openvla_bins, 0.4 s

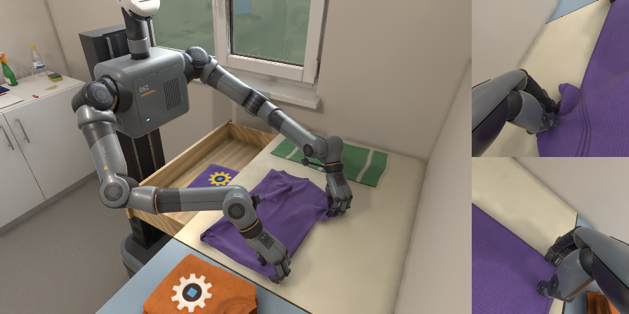R 102 311 875, 2 82 57, 82 32 -48, 36, tips 17 21 124, 26 73 125, 6 73 125, -15 73 121. L 333 182 1062, 2 82 57, -28 -54 79, 0, tips 15 -37 124, 24 -51 125, 6 -51 125, -13 -48 121. Base. Camera 911, -2 -82 -57

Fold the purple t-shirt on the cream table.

129 130 129 128 128 128 97 128 128 128 128 128 128 128 128 128 128 128 128 128 128 128 128 128 128 0 128 128 128 128 128 128 128 128 128 128 128 128 128 128 128
